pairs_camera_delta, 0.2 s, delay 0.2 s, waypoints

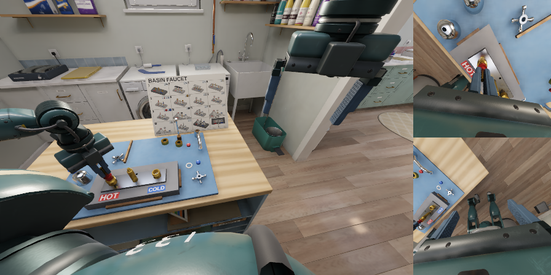R 180 -50 264, 0 75 66, 94 22 -25, 110. L -331 111 444, 0 75 66, 57 -54 62, 7. Base. Camera 493, 0 -76 -66

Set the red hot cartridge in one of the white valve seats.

R: position x=+0 y=+0 z=+0 | L: position x=+0 y=+6 z=+6 rotation rx=-0.5 ry=-0.2 rz=-0.5 grip=-7 | base forward=-1 left=+0 turn_left=+0.0
